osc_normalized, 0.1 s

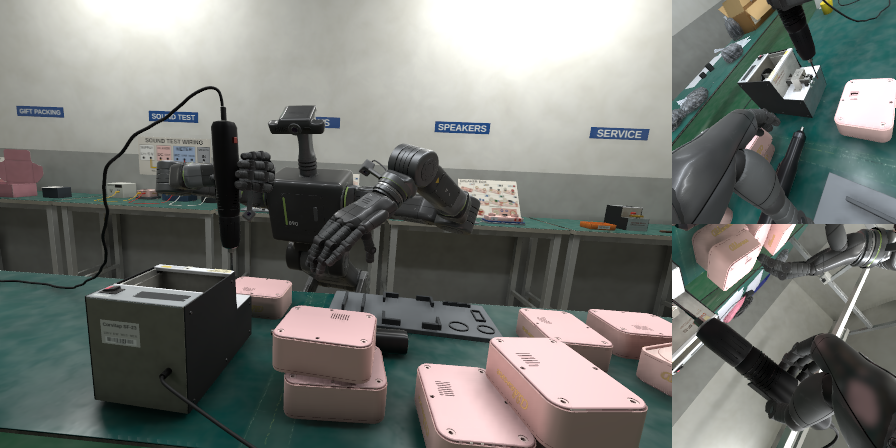R 687 91 274, 99 -11 5, 11 99 -3, 39, tips 17 21 124, 21 75 126, 4 75 125, -12 74 122, -27 70 109. L 622 285 134, -2 -18 -98, -82 57 -8, 96, tips 15 22 118, 21 -115 119, 4 -116 120, -13 -116 117, -29 -113 96. Base. Camera 1165 436 303, -94 -29 -17, -30 95 5

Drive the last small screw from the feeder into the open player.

[0.050, 0.001, -0.018, 0.000, 0.000, 0.000, 0.50, 0.000, 0.000, 0.000, 0.000, 0.000, 0.000, 0.000, 0.000, 0.000, 0.000, 0.000, 0.000, -0.006, -0.003, 0.000, 0.000, 0.000, 0.000, 0.000, 0.000, 0.000, -1.00, 0.000, 0.000, 0.000, 0.000, 0.000, 0.000, 0.000, 0.000, 0.000, 0.000, 0.000, 0.000, 0.000, 0.000, 0.000, 0.000, 0.000, 0.000]
